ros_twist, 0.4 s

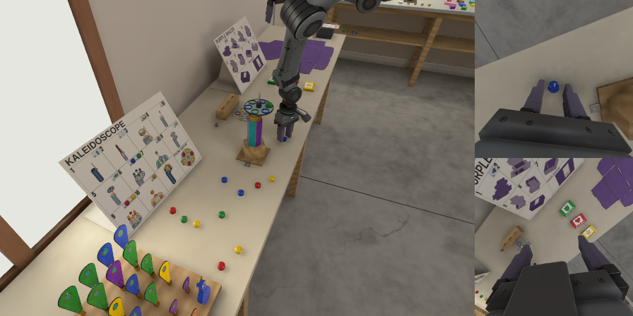R 479 -204 371, 16 -10 -98, -56 -83 -1, 94. L 299 184 22, 0 0 -100, 50 86 0, 38. Base. Camera 106 1160 778, 29 -68 -67, -92 -38 -1

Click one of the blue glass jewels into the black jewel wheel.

right_twist: {linear: {x: 0.000, y: 0.000, z: 0.000}, angular: {x: 0.00, y: 0.00, z: 0.00}}
right_gripper: {position: 0.094}
left_twist: {linear: {x: 0.001, y: 0.000, z: -0.006}, angular: {x: 0.00, y: 0.00, z: 0.00}}
left_gripper: {position: 0.000}
cmd_vel: {linear: {x: 0.000, y: 0.000}, angular: {z: 0.000}}
